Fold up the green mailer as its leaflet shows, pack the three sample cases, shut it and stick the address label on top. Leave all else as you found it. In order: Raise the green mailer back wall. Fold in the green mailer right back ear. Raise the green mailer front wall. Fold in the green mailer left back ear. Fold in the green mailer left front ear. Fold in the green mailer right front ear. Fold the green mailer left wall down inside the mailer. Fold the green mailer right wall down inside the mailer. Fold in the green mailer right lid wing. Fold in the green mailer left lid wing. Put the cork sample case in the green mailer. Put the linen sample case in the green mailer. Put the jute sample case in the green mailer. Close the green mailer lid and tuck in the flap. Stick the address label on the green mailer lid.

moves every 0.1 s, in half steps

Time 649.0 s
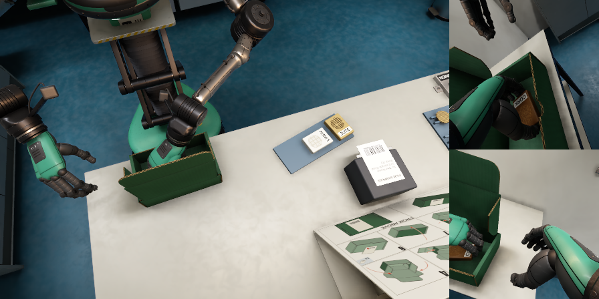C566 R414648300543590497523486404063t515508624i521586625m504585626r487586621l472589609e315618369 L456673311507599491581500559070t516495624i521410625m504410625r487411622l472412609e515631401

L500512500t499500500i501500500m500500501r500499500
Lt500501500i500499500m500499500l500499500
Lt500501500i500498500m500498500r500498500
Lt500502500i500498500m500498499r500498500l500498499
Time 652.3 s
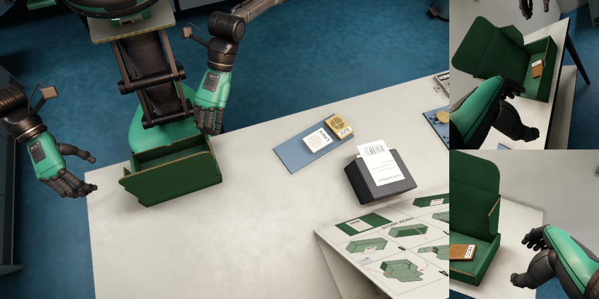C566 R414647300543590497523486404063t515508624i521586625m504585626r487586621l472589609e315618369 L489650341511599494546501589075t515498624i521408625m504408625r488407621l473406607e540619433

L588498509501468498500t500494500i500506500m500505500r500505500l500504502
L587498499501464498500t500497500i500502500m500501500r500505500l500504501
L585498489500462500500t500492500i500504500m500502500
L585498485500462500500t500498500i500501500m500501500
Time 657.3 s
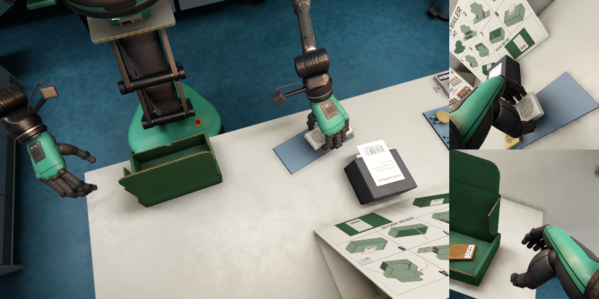C566 R414647300543590497523486404063t515508624i521586625m504585626r487586621l472589609e315618369 L560665331511599506450500587049t515484624i521421625m504420626r487423621l473424609e540619435

hold
hold
L497458501
L490418502500502500500
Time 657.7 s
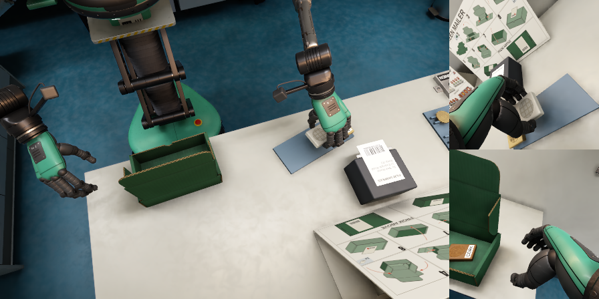C566 R414648300543590497523486404063t515508624i521586625m504585626r487586621l472589609e315618369 L560659331511599506450500587049t515484624i521421625m504420626r487423621l473424609e540618435

L469422506500512500500
L443454513500524500500e509480521
L423478516500532500500e509482525
L412490516502538501500
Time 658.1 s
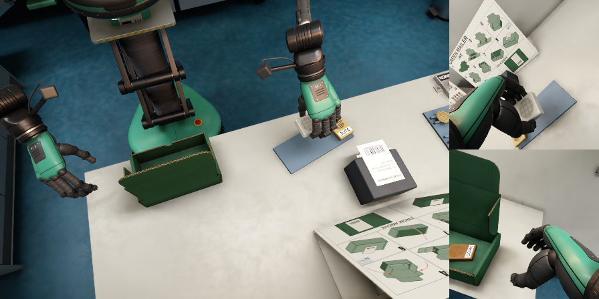C566 R414648300543590497523486404063t515508624i521586625m504585626r487586621l472589609e315618369 L547650333512599504467501594049t515484624i521421625m504420626r487423621l473424609e542614438

L407498516502540501500
L405500517500540500500
L406500518500538500500
L406500518501538503500
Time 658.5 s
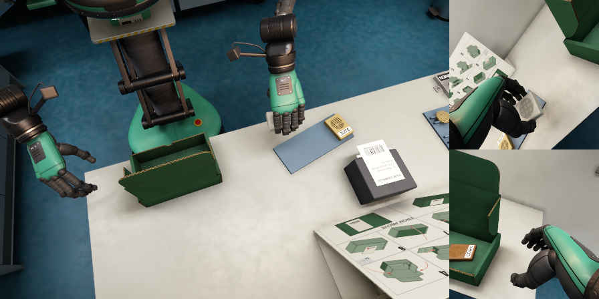C566 R414647300543590497523486404063t515508624i521586625m504585626r487586621l472589609e315618369 L527650337513599500495500600049t515484624i521421625m504420626r487423621l473424609e543613442

L407498516501538503500
L407498516502540501500
L407498516500540500500
L407498516500538500500
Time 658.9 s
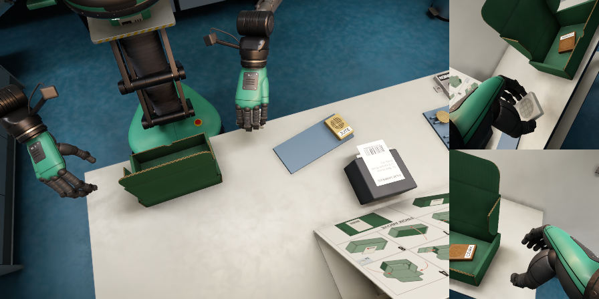C566 R414648300543590497523486404063t515508624i521586625m504585626r487586621l472589609e315618369 L510650340513599497520500598049t515484624i521421625m504420626r487423621l473424609e542614442

L407498512502538501500
L408500503502538501500
L405500490499534502500e487516452
L405502478500530500500
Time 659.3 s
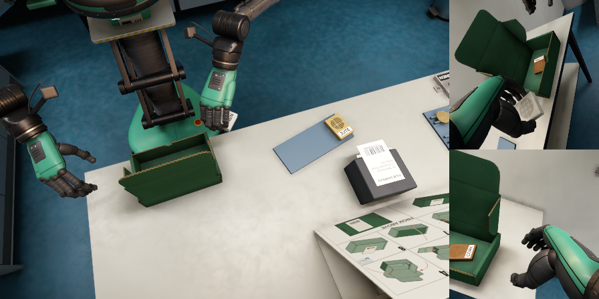C566 R414647300543590497523486404063t515508624i521586625m504585626r487586621l472589609e315618369 L490650341511599494545500589049t515484624i521421625m504420626r487423621l473424609e540617435

L404502467500528500500
L405502458502526501500
L406502452500526500500
L410504447500526500500
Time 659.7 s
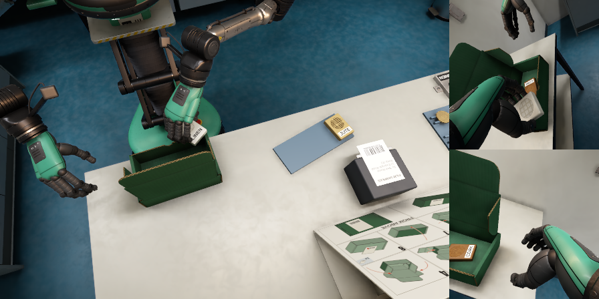C566 R414648300542590497523486404063t515508624i521586625m504585626r487586621l472589609e315618369 L467651331510599493564499577049t515484624i521421625m504420626r487423621l473424609e532622417

L426508435499528502500
L445512425499530502500
L466530423499528502500
L482548431497524501500
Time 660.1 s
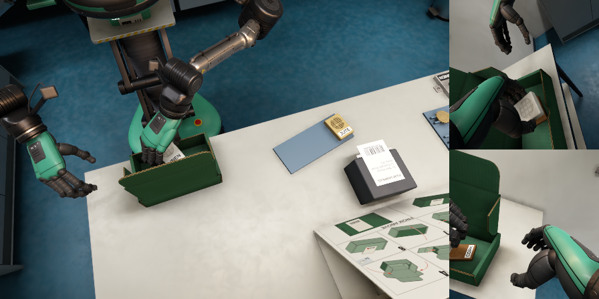C566 R414647300543590497523486404063t515508624i521586625m504585626r487586621l472589609e315618369 L457654318508599492577499563049t515484624i521421625m504420626r487423621l473424609e520624402

L497568455
L502576479e487522500
L504564493500500500500e495518504
L504542497t500489498i499507499m500504499e497512505
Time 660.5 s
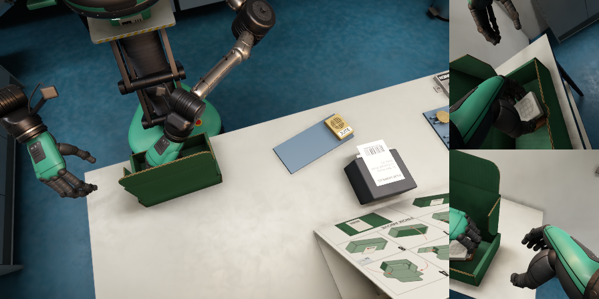C566 R414648300543590497523486404063t515508624i521586625m504585626r487586621l472589609e315618369 L456669312507599491581499559049t515484624i521421625m504420626r487423621l473424609e515628400

L503522499t500496500i500502500m500501500
Lt500501500i500499500m500499500r500499500l500499500
Lt500501500i500498500m500498500r500498500l500498500
Lt500501500i500498500m500497500r500497500l500497500
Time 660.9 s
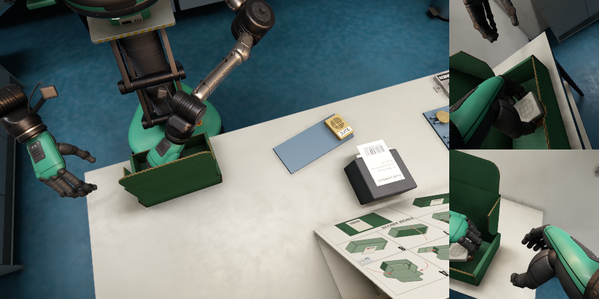C566 R414648300543590497523486404063t515508624i521586625m504585626r487586621l472589609e315618369 L456671311507599490581500559052t515487624i521419625m504419625r487422621l473423609e515629400

Lt500502500i500497500m500497500r500497500l500497500
L500500500t500506500i500495500m500495500r500493500l500493500
Lt500505500i500496500m500497500r500493500l500493500
Li500498500
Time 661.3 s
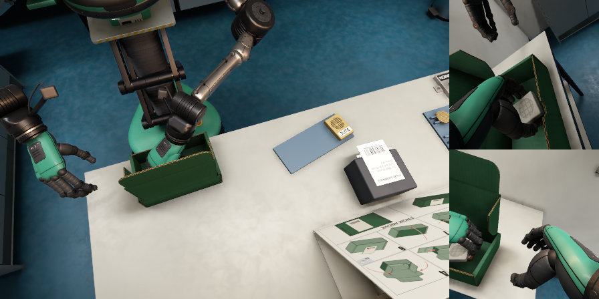C566 R414648300543590497523486404063t515508624i521586625m504585626r487586621l472589609e315618369 L456671311507599491581500559062t515491625i521415626m504415625r487415621l473415609e515629400

Lr500499500
Ll500498500
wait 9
L499470502
L500438504
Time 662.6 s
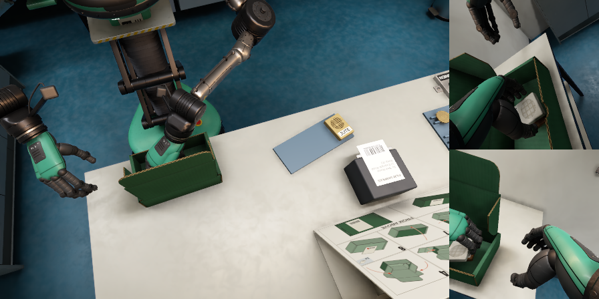C566 R414648300543590497523486404063t515508624i521586625m504585626r487586621l472589609e315618369 L456669311507599491581500559062t515492625i521415626m504415625r487414621l473413609e515629400

L500418516500498500500
L504420531500494500500
L513438557500484500500
L525464577500472500500
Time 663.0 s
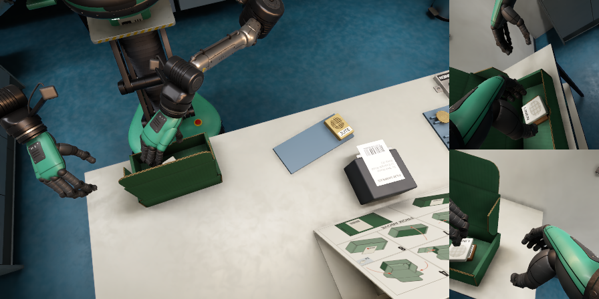C566 R414648300543590497523486404063t515508624i521586625m504585626r487586621l472589609e315618369 L457653318508599490578500563062t515492625i521415626m504415625r487414621l473413609e521624402

L544482578500468500500
L562490570500470500500
L580494559502474501500e554480577
L589496550502476501500
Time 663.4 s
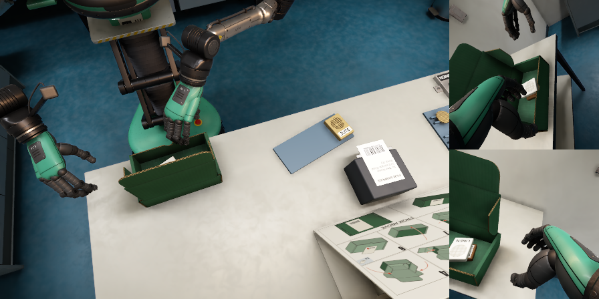C566 R414648300543590497523486404063t515508624i521586625m504585626r487586621l472589609e315618369 L472650334510599492561500580062t515492625i521415626m504415625r487414621l473413609e533622418

L594496546502476501500
L595498542502474501500t500503500i500497500m500497500r500497501l500499500
L598498532501472498500t500508500i500491500m500491500r500491501l500495499
L599498523501470498500t500512500i500488500m500488500r500488500l500492497
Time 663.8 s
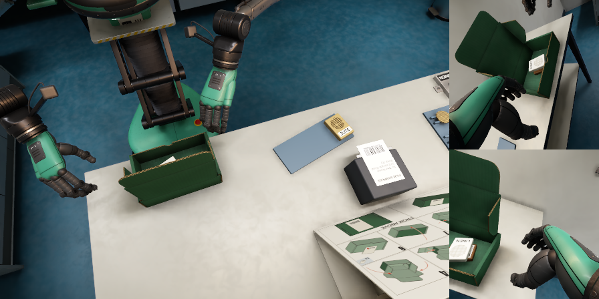C566 R414647300543590497523486404063t515508624i521586625m504585626r487586621l472589609e315618369 L493650342511599494544500590074t515497625i521408626m504409626r487408622l473408608e541617435

L599498515500466500500l500491497
L601498507500464500500
L603498499500464500500m500498500l499495498
L605498495500464500500
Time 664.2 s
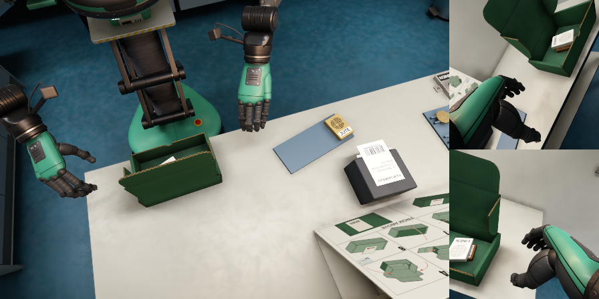C566 R414647300543590497523486404063t515508624i521586625m504585626r487586621l472589609e315618369 L514649343512599497519500598088t515505625i521402626m504402626r487402621l473403606e543612446

L607498496500462500500
L607498496501462498500
L604498497501462498500
L604498497500462500500
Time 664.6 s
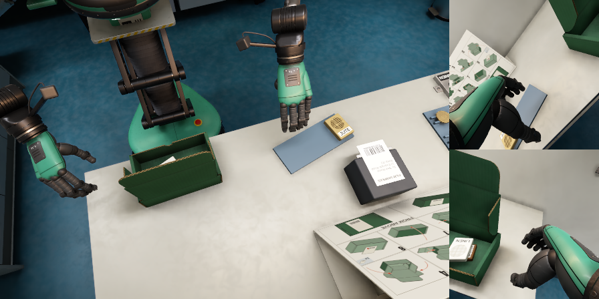C566 R414647300543590497523486404063t515508624i521586625m504585626r487586621l472589609e315618369 L537649342512599501491500600088t515505625i521402626m504401626r487402621l472401605e544610448

L605498495500464500500
L605498495500464500500e500496491
L605498495499462497500
L602500496499462497500
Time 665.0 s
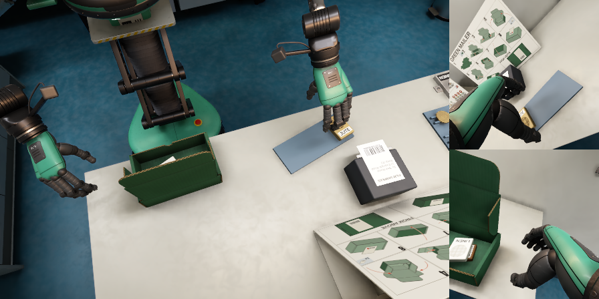C566 R414647300543590497523486404063t515508624i521586625m504585626r487586621l472589609e315618369 L559649341511599504464500593088t515505625i521402626m504401626r487402621l472401605e543610446

L596512499500468500500
L586526501500474500500
L571554504499484497500
L551572507
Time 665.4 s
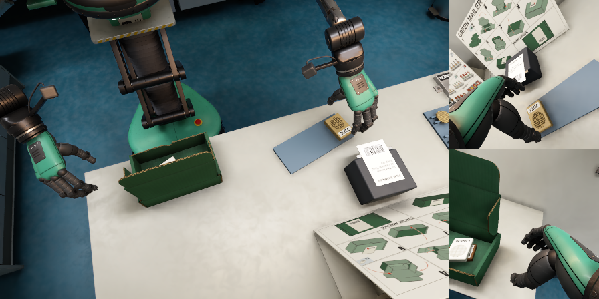C566 R414648300543590497523486404063t515508624i521586625m504585626r487586621l472589609e315618369 L576657341510599506450500586088t515505625i521402626m504401626r487402621l472401605e543613442

L528552506
L510520503
hold
hold
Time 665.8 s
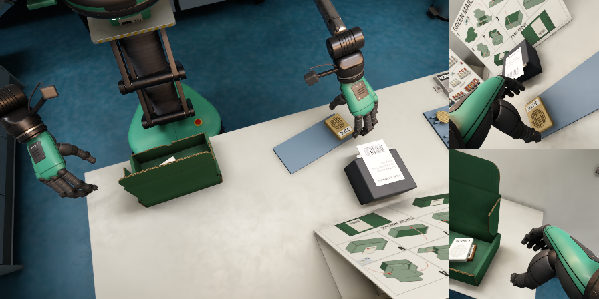C566 R414647300543590497523486404063t515508624i521586625m504585626r487586621l472589609e315618369 L579662342511599506450500587088t515505625i521402626m504401626r487402621l472401605e542614443

hold
hold
L500526504
L499552506500502500500
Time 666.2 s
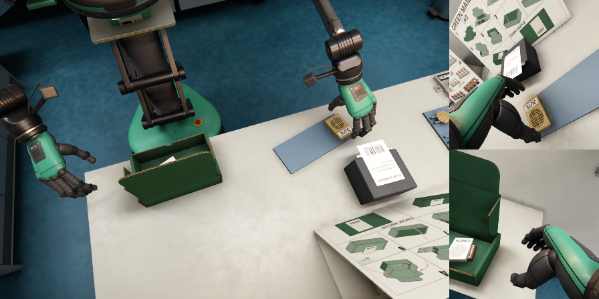C566 R414647300543590497523486404063t515508624i521586625m504585626r487586621l472589609e315618369 L578666342511599506450500587088t515505625i521402626m504401626r487402621l472401605e542615443

L500560504
L499546502
L498526499
hold
